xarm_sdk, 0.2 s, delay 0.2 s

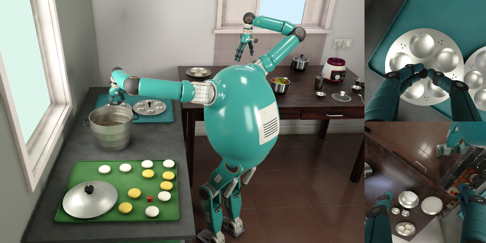R 245 -365 331, 0 0 -100, 0 100 0, 126, tips 0 -75 146, 12 74 147, -12 74 147. L 632 366 83, 25 -3 -97, -15 -99 0, 8, tips 0 12 145, 12 -11 146, -12 -15 146. Base. Camera -973 1333 1046, 62 -60 -51, -68 -73 2
right.set_servo_cartesian([245.0, -364.8, 331.3, 180.0, 0.0, -180.0])
right.set_gripper_position(850)
right.move_thumb(0.0, -74.9, 145.6)
right.move_index(11.5, 73.6, 146.7)
right.move_middle(-11.5, 73.6, 146.7)
left.set_servo_cartesian([631.8, 365.6, 83.0, -179.9, -14.4, -8.4])
left.set_gripper_position(51)
left.move_thumb(0.0, 11.8, 144.7)
left.move_index(11.5, -10.5, 146.0)
left.move_middle(-11.5, -15.2, 146.2)
base.move(0.0, 0.0, 0.0)

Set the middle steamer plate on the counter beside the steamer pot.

right.set_servo_cartesian([244.8, -364.8, 331.3, 180.0, 0.0, -180.0])
left.set_servo_cartesian([553.0, 313.9, 88.3, -179.9, -14.4, -8.9])
left.set_gripper_position(0)
left.move_thumb(0.0, -12.2, 131.7)
left.move_index(11.5, 7.5, 137.0)
left.move_middle(-11.5, 4.8, 137.2)
base.move(-0.1, 0.1, 0.0)
